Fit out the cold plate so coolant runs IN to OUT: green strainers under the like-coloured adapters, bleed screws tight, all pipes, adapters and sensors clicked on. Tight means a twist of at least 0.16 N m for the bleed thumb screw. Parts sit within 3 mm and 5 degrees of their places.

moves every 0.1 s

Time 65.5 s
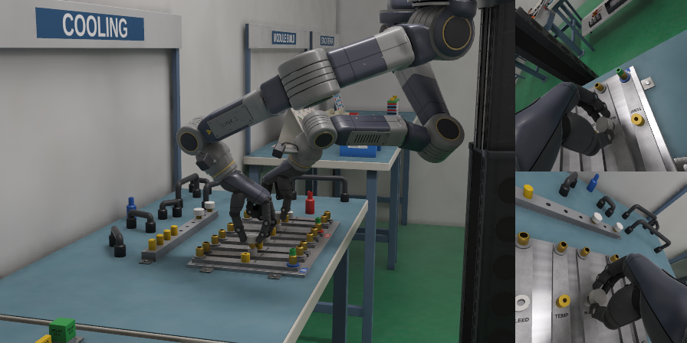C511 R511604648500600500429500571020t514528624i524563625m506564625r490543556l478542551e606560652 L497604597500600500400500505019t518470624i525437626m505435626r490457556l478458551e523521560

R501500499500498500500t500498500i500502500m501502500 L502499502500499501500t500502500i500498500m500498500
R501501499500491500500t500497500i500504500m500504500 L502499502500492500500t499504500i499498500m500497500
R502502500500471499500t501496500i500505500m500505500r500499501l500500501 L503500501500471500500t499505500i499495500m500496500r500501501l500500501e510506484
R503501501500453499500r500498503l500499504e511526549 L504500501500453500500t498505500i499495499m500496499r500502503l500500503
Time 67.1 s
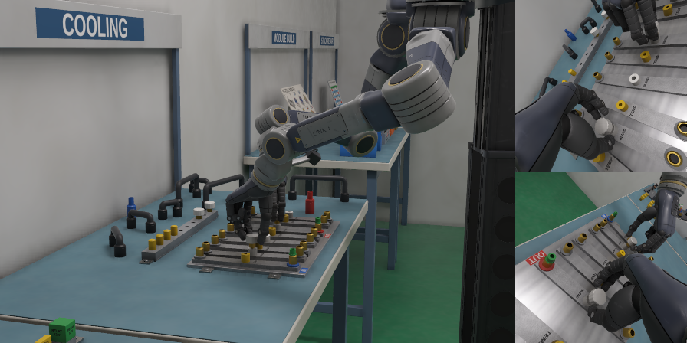C511 R511604648500600500502500400031t515524624i524569625m507570626r490541566l479539560e568567721 L498604598500600500567500426031t515476624i524430626m506430625r490460566l479461559e565527525

R502500501500467500500 L501499501500467500500
R501500501500464500500 L500500500500463500500
R500500501500462500500 L499500500500460501500
R500499502500456500500 L498499500499454501500
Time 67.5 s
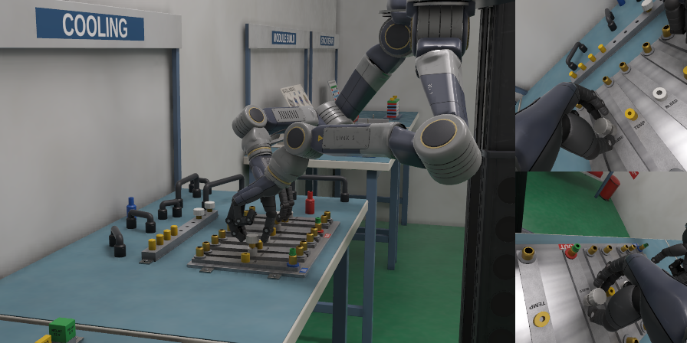C511 R511604648499600500555501417031t515524624i524569625m507570626r490541566l479539560e551558721 L498604599499600501597501475031t515476624i524430626m506430625r490460566l479461560e580549535

R501499501500452499500e455470478 L499499499499451500500
R500499500499467499500 L501500499499466500500
R500499501499488500500 L502501500499487500500
hold
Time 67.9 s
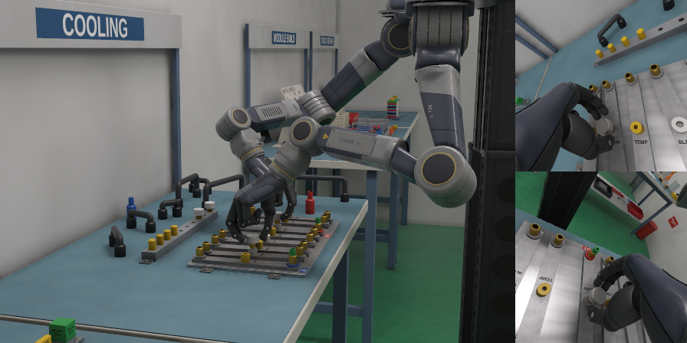C511 R511604648500600499583500444031t515524624i524569625m507570626r490541566l479539560e539550715 L497604598499600500599501515031t515476624i524430626m506430625r490460566l479461560e584564551

hold
R502500500500500500500
hold
Rt500504500i500496500m500494500 Lt500495500i500505500m500505500
